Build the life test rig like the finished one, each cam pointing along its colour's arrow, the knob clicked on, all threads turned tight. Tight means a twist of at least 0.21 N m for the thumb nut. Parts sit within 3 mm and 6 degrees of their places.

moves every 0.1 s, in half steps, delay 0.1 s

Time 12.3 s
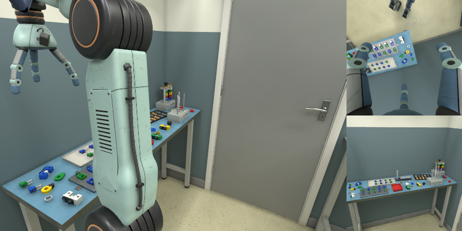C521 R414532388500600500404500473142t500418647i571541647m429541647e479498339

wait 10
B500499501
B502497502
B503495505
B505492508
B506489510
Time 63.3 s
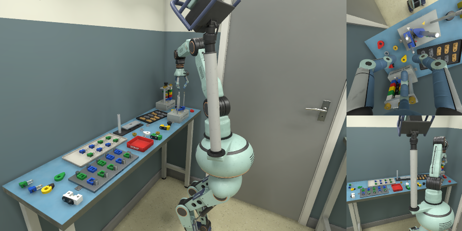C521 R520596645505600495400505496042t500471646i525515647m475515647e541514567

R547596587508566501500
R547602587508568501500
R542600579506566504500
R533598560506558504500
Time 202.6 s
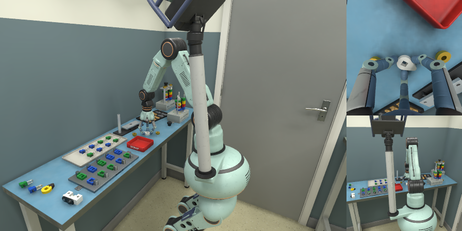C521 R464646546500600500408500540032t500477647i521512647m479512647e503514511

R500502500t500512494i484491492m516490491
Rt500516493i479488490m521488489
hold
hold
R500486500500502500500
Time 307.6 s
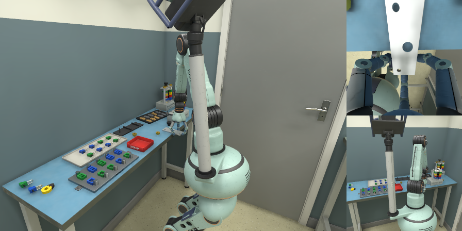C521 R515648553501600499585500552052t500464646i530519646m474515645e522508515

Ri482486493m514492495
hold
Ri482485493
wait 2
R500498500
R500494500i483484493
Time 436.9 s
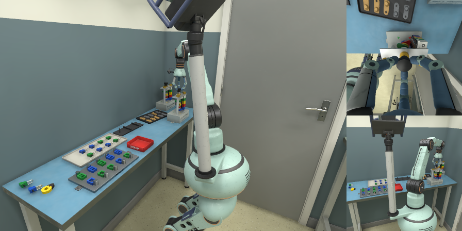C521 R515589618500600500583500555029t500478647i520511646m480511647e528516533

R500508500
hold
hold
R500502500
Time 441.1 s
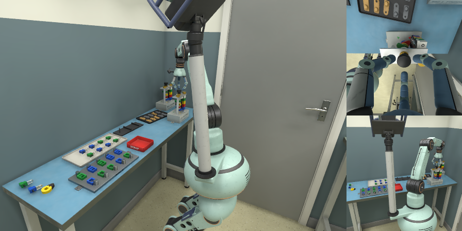C521 R516584618500600500583500555045t500470646i526515647m473515647e528516533

R533428484
R556436472
R572448465
R575460460
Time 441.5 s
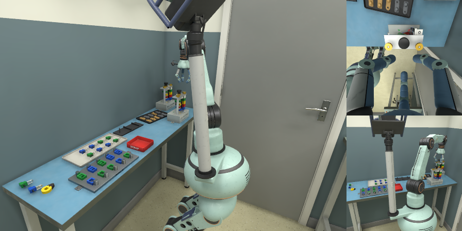C521 R526570613500600500583500555045t500470646i526515647m473515647e532511526

R560474469
R543482479
R525490488
R516492493
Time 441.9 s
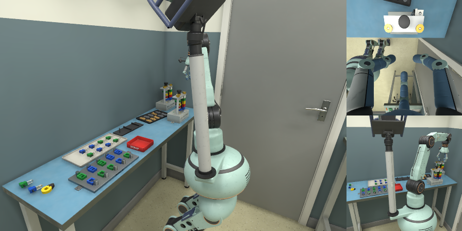C521 R536566608500600500583500555045t500470646i526515647m473515647e535508521

R508496495
R506498498
hold
hold
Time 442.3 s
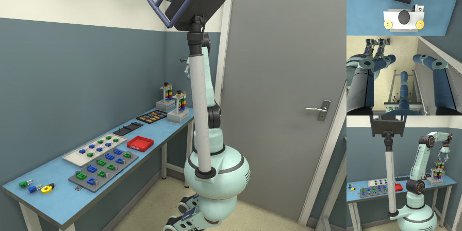C521 R538565607500600500583500555045t500470646i526515647m473515647e535508521

hold
hold
hold
hold
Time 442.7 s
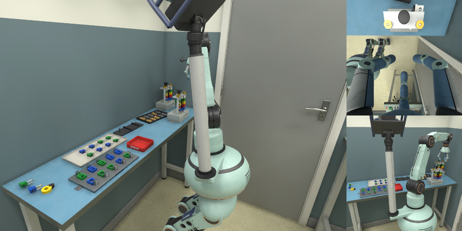C521 R538565607500600500583500555045t500470646i526515647m473515647e535508521

hold
hold
hold
hold
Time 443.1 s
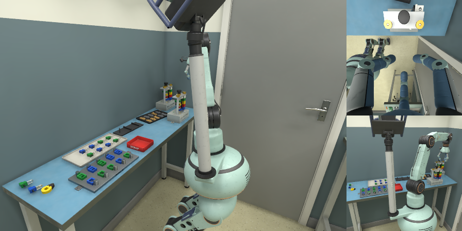C521 R538565607500600500583500555045t500470646i526515647m473515647e535508521

done
